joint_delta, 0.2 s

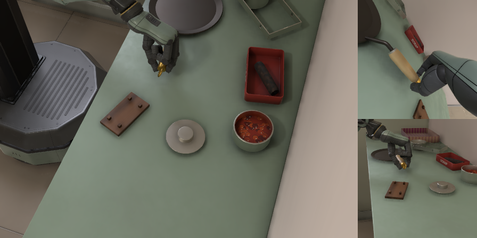R joints 16 13 109 -2 -71 -30, 668 -182 48, 20 -40 -89, 98 13 16, 7, tips 21 36 149, 21 71 150, 8 53 81, -13 49 72. Torso joints 625. Camera 1009 -949 1122, -19 49 -85, 93 36 0

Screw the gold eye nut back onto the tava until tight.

R475581441446353480493t501524492i504478491m500500497r500501498
